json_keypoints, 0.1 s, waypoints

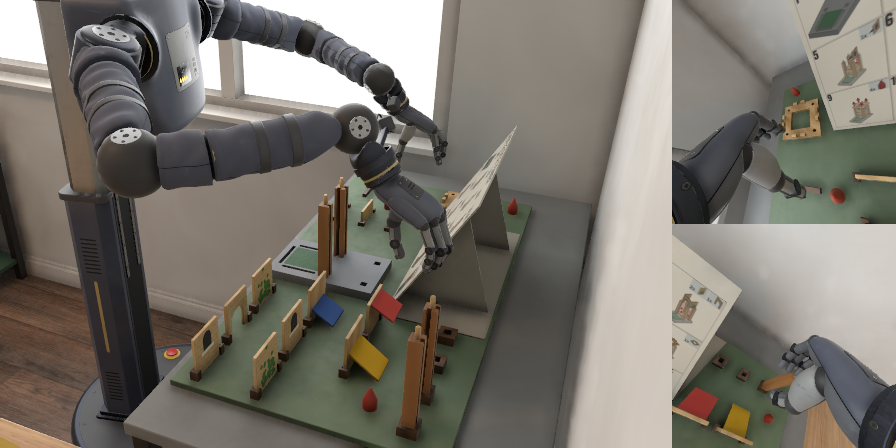R 628 -387 241, 0 0 -100, 98 -21 -1, 35, tips 15 22 124, 21 71 125, 4 72 125, -13 72 122, -28 74 109. L 600 239 134, 0 -1 -100, -97 -26 0, 88, tips 15 5 125, 21 -97 127, 4 -99 125, -12 -100 122, -28 -100 105. Base. Camera 648 -1292 784, -14 87 -48, 99 17 2
{"right": {"points": [628.3, -386.9, 360.7, 601.1, -380.9, 240.8, 654.4, -392.2, 240.5], "thumb": [14.9, 21.9, 124.2], "index": [20.8, 71.1, 125.1], "middle": [4.4, 71.7, 125.1], "ring": [-12.5, 72.0, 122.0], "little": [-27.9, 73.9, 109.2]}, "left": {"points": [600.4, 240.0, 254.2, 548.0, 225.1, 134.3, 652.5, 253.4, 134.0], "thumb": [15.1, 5.3, 124.8], "index": [20.7, -96.9, 126.8], "middle": [4.1, -99.2, 125.2], "ring": [-12.4, -100.1, 121.6], "little": [-28.2, -99.6, 104.9]}, "base": [0.0, 0.0, 0.000]}

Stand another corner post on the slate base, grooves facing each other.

{"right": {"points": [655.7, -440.2, 351.2, 629.4, -435.8, 231.1, 682.4, -445.8, 231.3], "thumb": [15.0, 21.9, 124.2], "index": [20.8, 71.2, 125.1], "middle": [4.4, 71.7, 125.0], "ring": [-12.5, 72.5, 122.0], "little": [-27.9, 74.1, 109.2]}, "left": {"points": [600.6, 240.4, 254.4, 548.0, 225.4, 134.6, 652.8, 253.8, 134.2], "thumb": [15.3, 5.5, 124.7], "index": [20.8, -101.4, 125.0], "middle": [4.1, -99.8, 125.2], "ring": [-12.5, -100.8, 121.6], "little": [-28.2, -100.1, 104.5]}}
